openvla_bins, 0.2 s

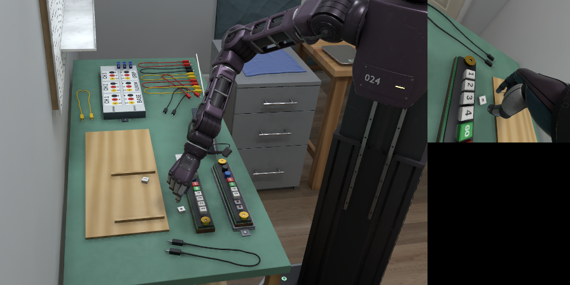R -86 143 1312, -23 78 58, -40 47 -79, 17, tips 13 18 104, 12 60 106, 6 36 62, -8 34 55, -18 33 50. Base. Camera 896, 7 -84 -54

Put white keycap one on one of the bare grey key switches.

130 130 129 135 69 106 52 128 128 128 128 128 128 128 128 128 128 128 128 128 128 128 128 128 128
